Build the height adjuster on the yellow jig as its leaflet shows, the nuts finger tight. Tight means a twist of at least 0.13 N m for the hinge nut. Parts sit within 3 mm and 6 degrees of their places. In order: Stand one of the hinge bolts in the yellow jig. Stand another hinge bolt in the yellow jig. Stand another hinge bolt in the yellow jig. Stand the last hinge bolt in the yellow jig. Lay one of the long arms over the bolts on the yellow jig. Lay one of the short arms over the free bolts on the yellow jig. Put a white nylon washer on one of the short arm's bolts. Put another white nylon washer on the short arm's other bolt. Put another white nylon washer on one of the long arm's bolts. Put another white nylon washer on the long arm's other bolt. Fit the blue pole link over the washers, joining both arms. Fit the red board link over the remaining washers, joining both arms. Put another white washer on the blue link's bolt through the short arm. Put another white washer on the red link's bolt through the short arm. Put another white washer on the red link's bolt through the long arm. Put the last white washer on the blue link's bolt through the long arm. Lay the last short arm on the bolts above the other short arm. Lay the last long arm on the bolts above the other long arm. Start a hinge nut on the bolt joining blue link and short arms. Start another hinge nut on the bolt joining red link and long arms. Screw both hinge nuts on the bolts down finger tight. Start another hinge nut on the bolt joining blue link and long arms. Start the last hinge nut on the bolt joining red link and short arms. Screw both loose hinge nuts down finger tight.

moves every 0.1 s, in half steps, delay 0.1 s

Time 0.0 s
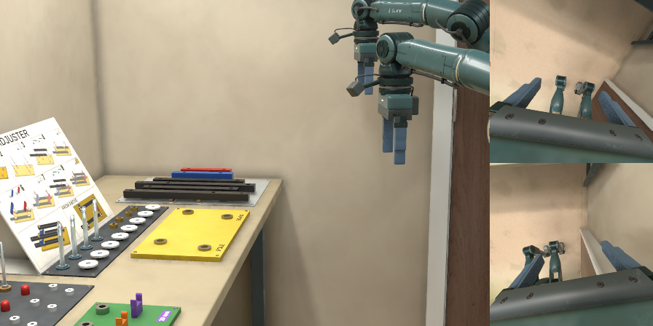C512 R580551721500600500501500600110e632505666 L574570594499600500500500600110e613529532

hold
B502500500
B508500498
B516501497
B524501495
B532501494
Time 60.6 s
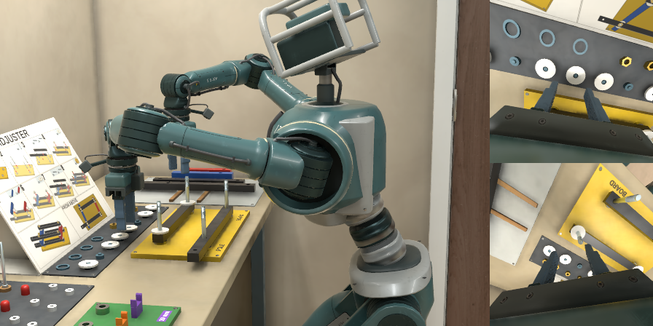C512 R454595687499600499557500418052e507537741 L427616635500600500517500599051e453550564

R444560532500514500500e474524494 L488514505
R444580532499512502500e472528493
R446580531501512503500e472532493 L500502500
R456574525502510501500
R468562520500508500500
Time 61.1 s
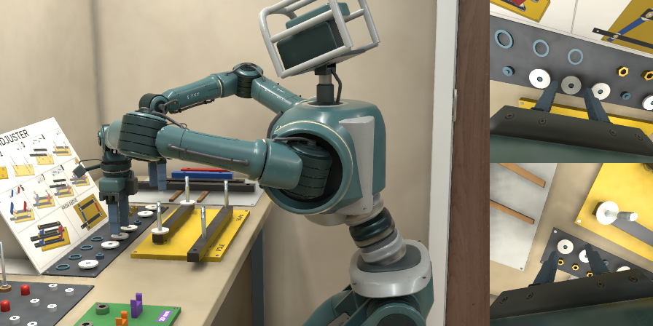C512 R439612696500600500547500412052e501543739 L425618637499600501517500599051e452552568

R481540511 L500500500
R494522504501502503500
hold
hold
R500500500
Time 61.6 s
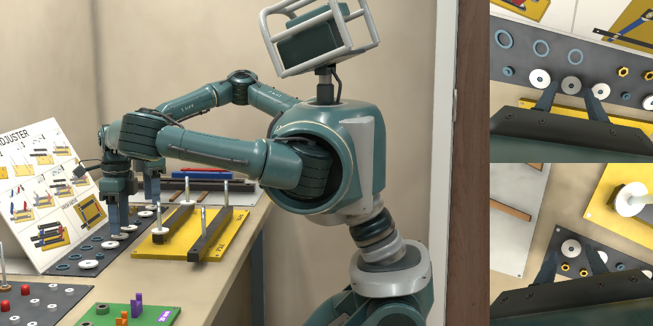C512 R436619698499600500544500410052e497548738 L425618637499600501517500599051e452552567

hold
R500502500 L500502500
R500508500498500499500 L500508500
R500516500 L500516500498502499500
R500520500 L500520500
R500520500 L500520500500500500500
R500512500
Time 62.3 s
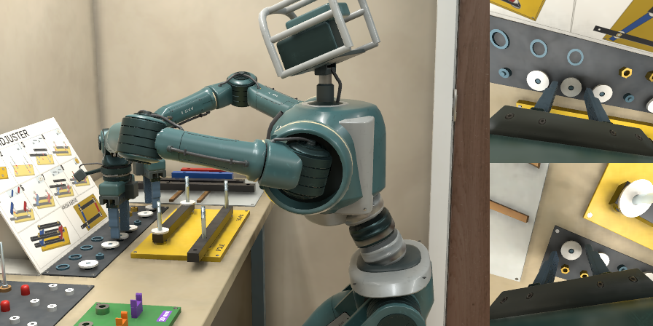C512 R436622698500600499544499410052e497550738 L425621637500600500518500598051e452554568

hold
L500500500
R500500500500500500476 L500500500500500500477
hold
hold
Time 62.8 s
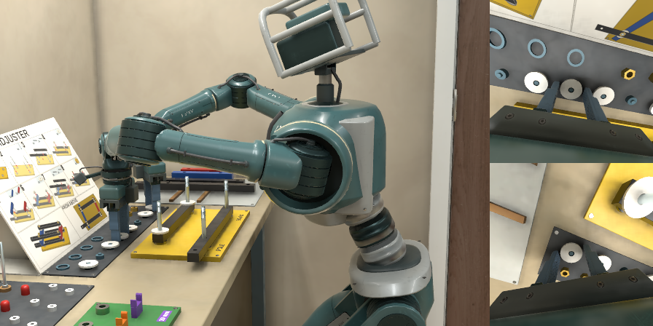C512 R436624698500600499544500410042e497550738 L425623637499600500518500598041e452555568

hold
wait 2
R500492500 L500492500
R501480498 L501482498
R509462496500502500500 L509464496
R521446490500504500500 L521448490
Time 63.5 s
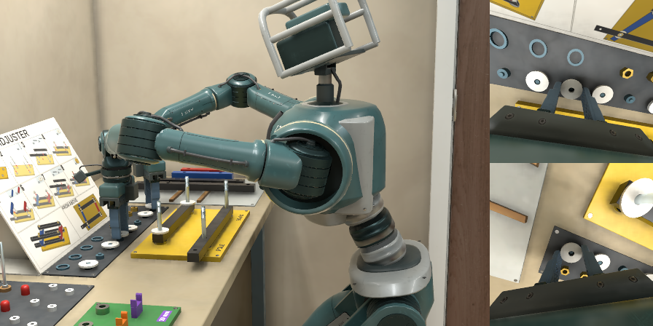C512 R436622698499600499544500410039e497550738 L425621637499600500518500598039e452554568

R536432482500508500500 L538436481
R549422473500512500500 L551426474
R557420471501512498500e531454505 L558422473e524450461
R562428471501512498500e532456503 L562426471
R570452463501516498500e531468505 L571448466
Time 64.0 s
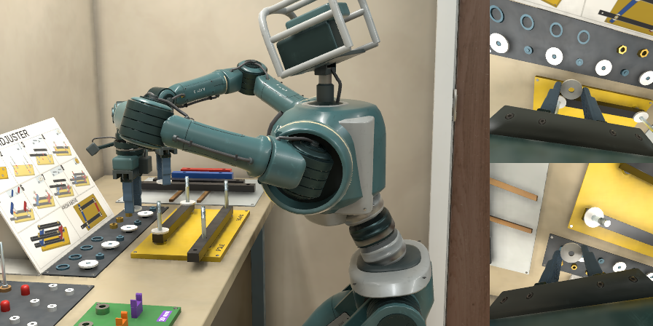C512 R446603692499600499537500407039e504540740 L436603631499600501518500598039e456543559

R580476457499518497500e529476505 L580470462
R585490455498520499500e527478505 L586486458
R590494454500522500500 L591494456
R591498452501520498500 L593498457
R589500453499520497500 L590498458
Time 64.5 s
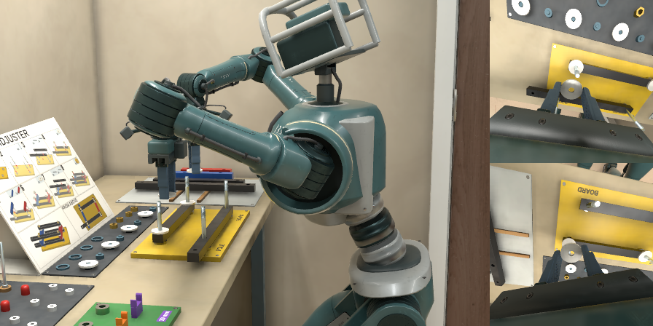C512 R468595681499600500519500402039e512532741 L458595620498600500518500598039e463537545

R575504462498518499500 L576502464e522490469
R555508471498512499500 L555508474e515494479
R529510483 L530512486e507500490
R510510494501502498500 L509510496
L502506501
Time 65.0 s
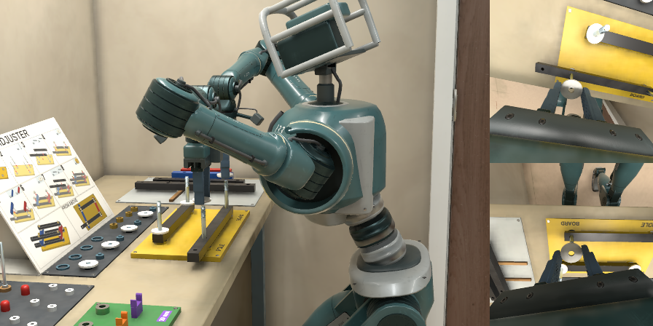C512 R486597671499600499506499400039e515528740 L475596612499600500518500598039e468535538

hold
R497502501
hold
R500500500
hold
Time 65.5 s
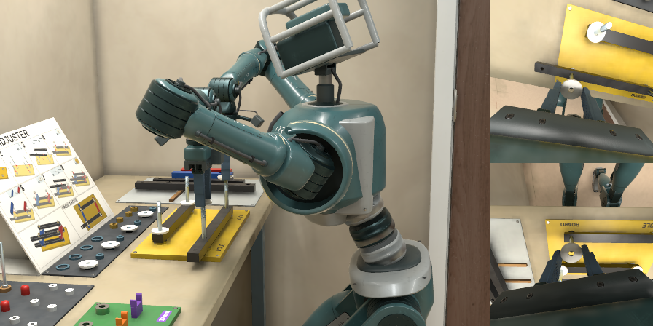C512 R486598671500600500506500400039e514528739 L476597612499600500518500598039e468536538

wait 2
R500502500499500502500 L500504500
R500506500 L500508500
R502512501 L500512500
R503516499 L500514500
R501514498 L500514500
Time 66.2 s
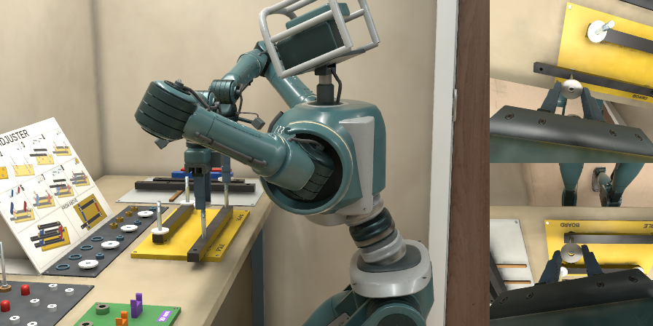C512 R486600671499600499506499400039e514529740 L476599612499600500518500598039e467536538

R500510500 L500510500
L500506500
hold
hold
hold
R498514499e496498498 L500512500
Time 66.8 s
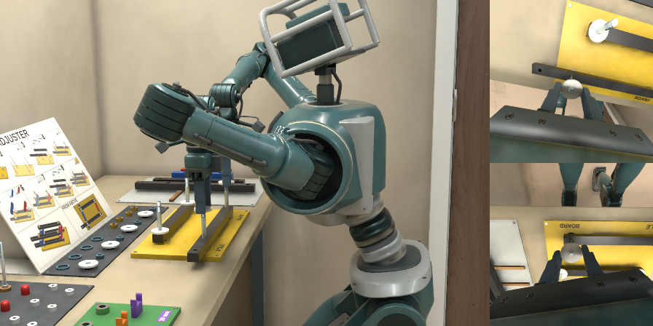C512 R486601671499600499506499400039e513529740 L476601612499600500518500598039e466537538

R498530499e492502498 L500528500
R500546500e483512498 L500546500
R502556501e477518497 L500556500
R500552500e478516496 L500552500
R500540500e482512496 L501542498
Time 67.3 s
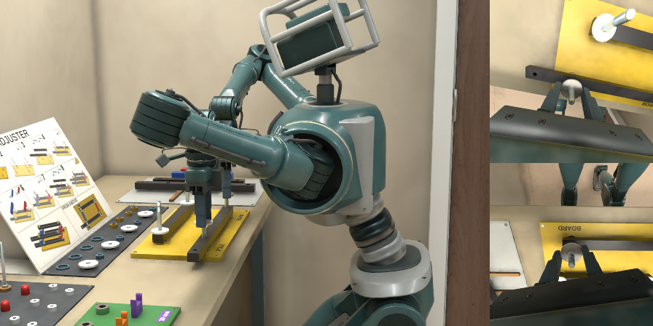C512 R486611671499600499506499400039e509532739 L475610612499600500518500598039e464541540

R500526500e489508499 L500526500
R500512500e496504500 L500512500
R500504500e498500499
hold
hold
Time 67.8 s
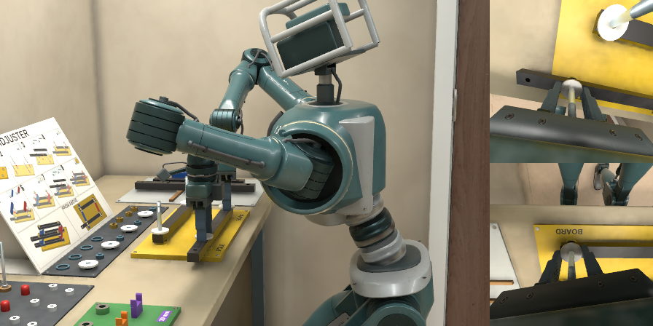C512 R486617671499600499506499400039e507534738 L476616612499600500518500598039e462544540

R500502500500500500513 L500500500500500500512
hold
hold
hold
R500498500 L500498500
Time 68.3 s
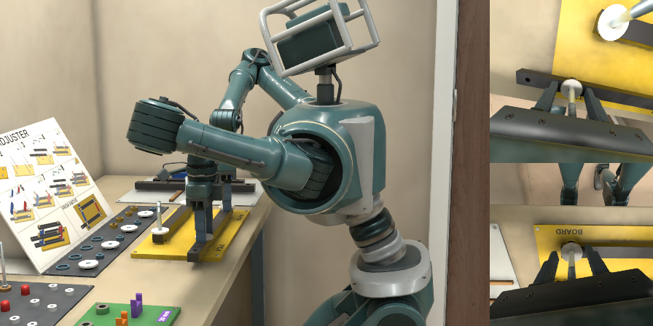C512 R486617671499600499506499400052e507533738 L476616612499600500518500598051e462544540

R500480500 L498486499
R500456500 L494468499
R498428504 L483440494
R497408510500500500483 L471420490
R496402516 L456428485e525482472
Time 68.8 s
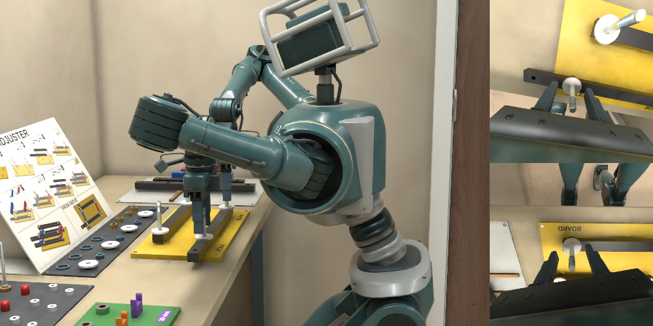C512 R486608672499600499506499400052e511531739 L474609611499600500518500598051e464541538

R495416527500502500500 L441458479e517496475
R487452556500504500500 L422494472e507516477
R479494586499506497500 L409524468e500530478
R477518600501508498500 L405536466
R477522600502508501500e550552543 L407538467
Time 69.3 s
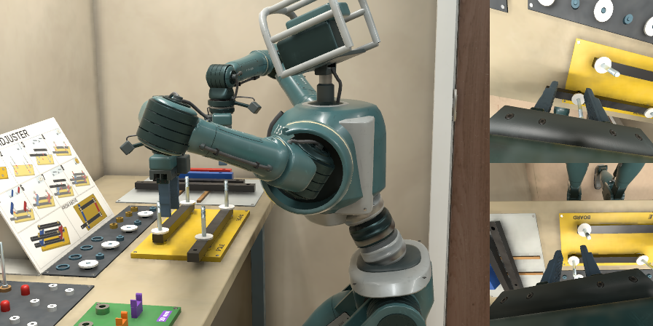C512 R483591684499600498503498400035e524533748 L456601605500600501518500598051e468543531

R477522600502508501500e550550539 L405538466
R478522598500506500500e543548530 L405538466
R478524601501506498500e541544525 L405538466
R478524601503508499500 L407538467
R478524598502508501500 L422536472
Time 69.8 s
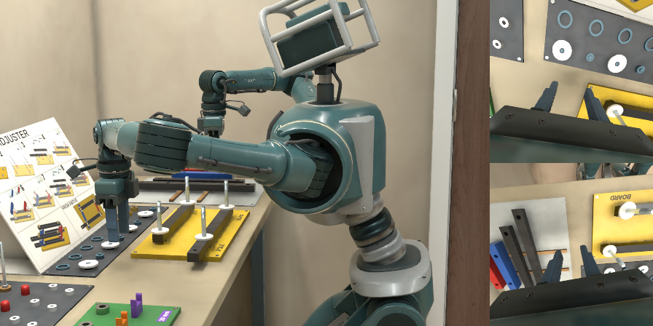C512 R477597712500600498496498400035e538547758 L430611595500600500518500598051e466551530

R477524600502506501500 L439532478
R477522600502506501500 L467524490
R477524600502508501500 L490516497
R477524600502508501500
R477522600502508501500 L500502500
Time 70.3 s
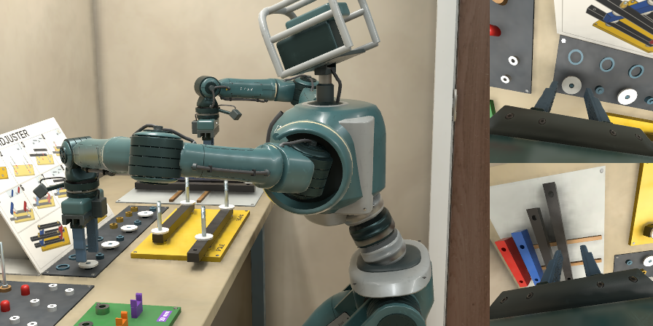C512 R472603739499600498489498401035e544556761 L416618591500600500518500598051e463555532

R477522600502506501500
R477524596502506501500
R479524581502506501500
R484524563502504501500
R489518535
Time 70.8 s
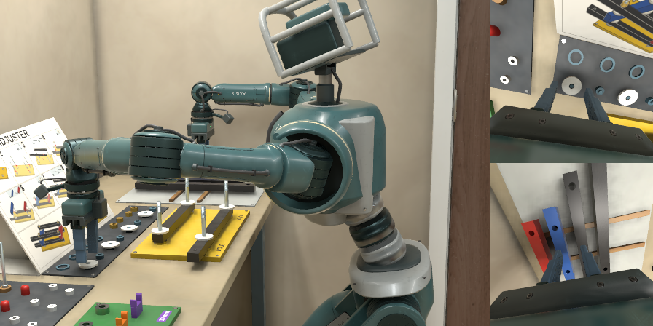C512 R466610765499600498483498401035e541558761 L416618591499600500518500598051e463555532

R495512511
R498506499
hold
hold
hold
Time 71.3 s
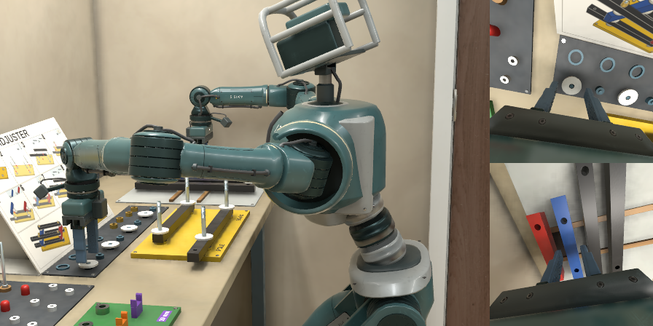C512 R465613770499600499482499402035e540559761 L416618591499600500518500598051e463555532

R499508502501502498500
R499518502
R499528502501500498500
R500534500503500499500
R498532499
R500526500
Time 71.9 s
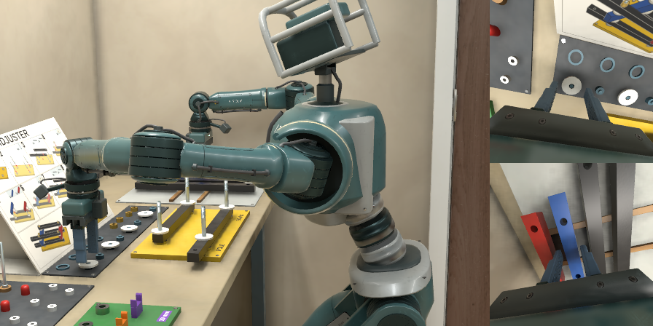C512 R465618770500600500482500402035e539560761 L416618591499600500518500598051e463555532

R500514500
hold
hold
R500500500500500500478
hold
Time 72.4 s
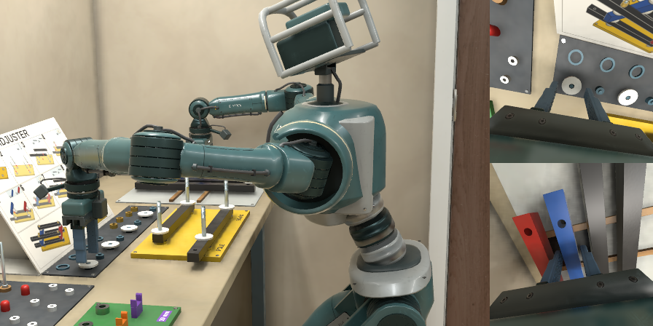C512 R465622770500600501481501402035e539561761 L416618591499600500518500598051e463555532

hold
hold
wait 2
R500490500
R499480497
R498468481
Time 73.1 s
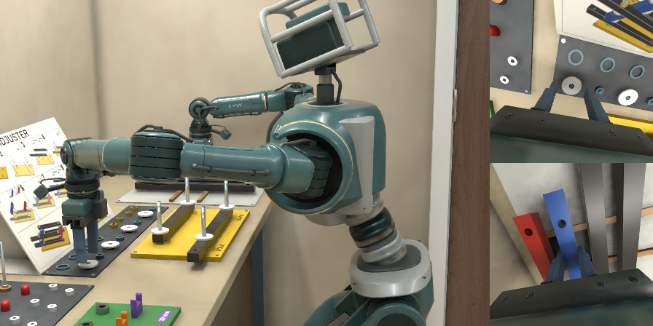C512 R465621770500600501481501402025e539560761 L416618591499600500518500598051e463555532

R500462460500502500500 L500500500
R499460430500504500500
R499466408500504500500
R499470399500504500500
R500472397498506499500
